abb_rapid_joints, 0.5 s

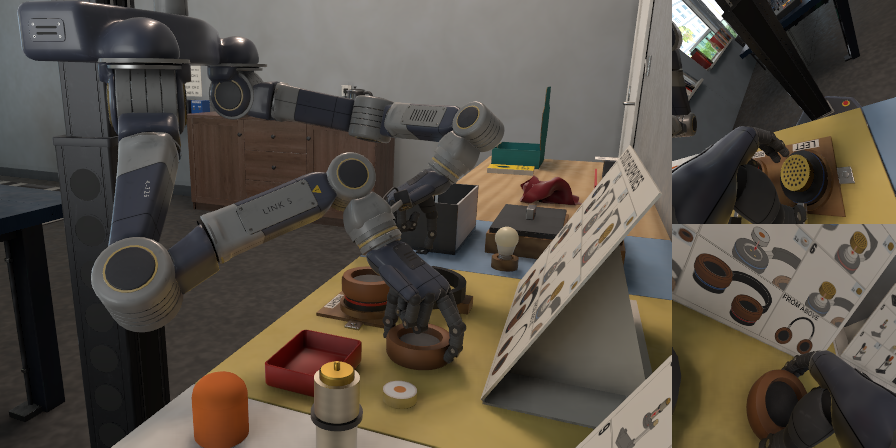R joints 65 48 -81 107 18 -88 58, 496 -298 22, 1 0 -100, 87 -50 1, 81, tips 15 -1 125, 24 95 126, 7 96 126, -10 42 56, -22 42 51. L joints -4 81 -79 41 108 -110 -119, 467 -25 79, 1 0 -100, 98 18 1, 63, tips 15 -8 124, 24 -85 125, 6 -86 125, -10 -40 67, -22 -39 60. Torso joints 488. Base. Camera 492 -1018 373, -15 96 -26, 99 16 1
T_ROB_R: MoveAbsJ [64.5,48.1,-81.0,107.0,18.0,-88.4,57.6], vmax, fine, tool0;
T_ROB_R: g_MoveTo 81.1;
T_ROB_R: Set_thumb [14.5,-0.5,125.2];
T_ROB_R: Set_index [24.3,95.0,125.8];
T_ROB_R: Set_middle [6.6,96.1,125.5];
T_ROB_R: Set_ring [-10.1,42.5,56.0];
T_ROB_R: Set_little [-21.9,41.8,50.8];
T_ROB_L: MoveAbsJ [-4.5,81.4,-78.8,40.8,107.5,-110.3,-119.1], vmax, fine, tool0;
T_ROB_L: g_MoveTo 63.0;
T_ROB_L: Set_thumb [15.1,-7.7,124.3];
T_ROB_L: Set_index [24.1,-85.3,125.3];
T_ROB_L: Set_middle [6.2,-86.1,125.3];
T_ROB_L: Set_ring [-10.0,-40.2,66.5];
T_ROB_L: Set_little [-21.6,-39.3,59.7];
Set_torso [488.2];
Set_base [0.0,0.0,0.0];

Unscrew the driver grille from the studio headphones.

T_ROB_R: MoveAbsJ [64.3,48.2,-80.8,106.7,18.4,-88.6,57.4], vmax, fine, tool0;
T_ROB_R: g_MoveTo 66.0;
T_ROB_R: Set_thumb [17.6,45.5,120.2];
T_ROB_R: Set_index [21.7,70.1,125.9];
T_ROB_R: Set_middle [6.1,73.8,122.7];
T_ROB_R: Set_ring [-10.6,42.0,56.6];
T_ROB_R: Set_little [-21.5,41.8,50.8];
T_ROB_L: MoveAbsJ [-5.4,81.6,-81.3,43.4,108.1,-112.1,-123.4], vmax, fine, tool0;
T_ROB_L: g_MoveTo 63.1;
T_ROB_L: Set_thumb [15.2,-7.8,124.3];
T_ROB_L: Set_middle [6.2,-86.5,125.3];
T_ROB_L: Set_ring [-9.9,-40.4,66.0];
T_ROB_L: Set_little [-21.2,-38.7,59.2];
Set_torso [487.4];
